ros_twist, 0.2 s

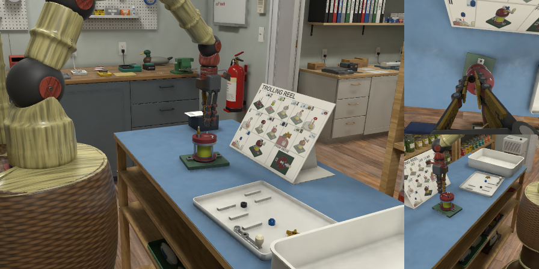R 665 208 157, 0 1 -100, 1 -100 -1, 16. Camera -143 -969 553, 53 79 -30, 84 -55 2

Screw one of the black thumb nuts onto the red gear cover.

twist: {linear: {x: -0.002, y: -0.001, z: -0.054}, angular: {x: 0.00, y: 0.00, z: 0.00}}
gripper: {position: 0.009}
